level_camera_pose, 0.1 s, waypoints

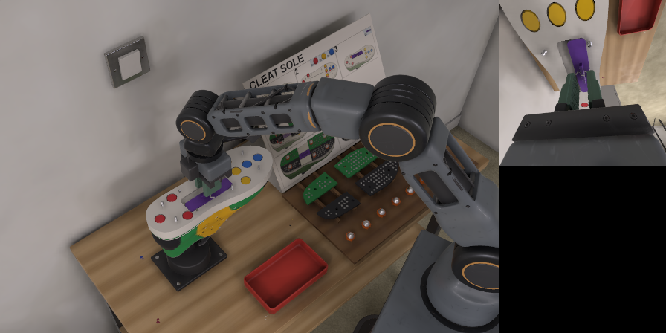R -92 874 687, -1 100 0, 63 1 -77, 17. Camera 1118, -1 77 64, 100 1 0
R477719422499600500563501423017

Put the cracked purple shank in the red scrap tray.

R477724422500600500564500423017
